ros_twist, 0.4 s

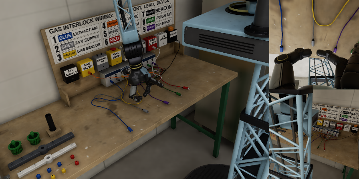R 463 162 90, -9 -7 -99, 5 -100 7, 13, tips 0 -19 158, 30 125 157, 0 17 160, -30 125 157. Base. Camera -261 834 757, 65 -55 -53, -69 -72 -9

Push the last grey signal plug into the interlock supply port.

twist: {linear: {x: 0.004, y: -0.001, z: -0.021}, angular: {x: 0.00, y: 0.00, z: 0.00}}
gripper: {position: 0.013}
thumb: {thumb_x: 0.000, thumb_y: 0.000, thumb_z: 0.000}
index: {index_x: 0.000, index_y: 0.000, index_z: 0.000}
middle: {middle_x: 0.000, middle_y: 0.000, middle_z: 0.000}
ring: {ring_x: 0.000, ring_y: 0.000, ring_z: 0.000}
cmd_vel: {linear: {x: 0.000, y: 0.000}, angular: {z: 0.000}}
